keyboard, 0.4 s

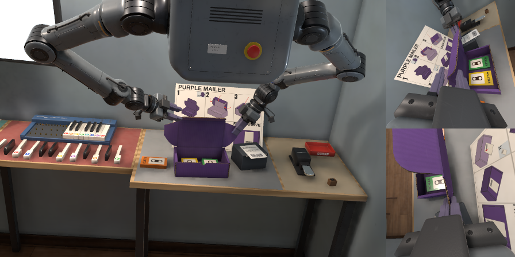R 231 682 1511, -53 85 -5, -10 0 100, 6. L -16 594 1445, 77 43 48, 7 69 -72, 30. Base. Camera 835, 3 41 91, 100 -8 0

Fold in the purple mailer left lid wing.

R> x6 L> a35 f26 w20 k24 q5 j9
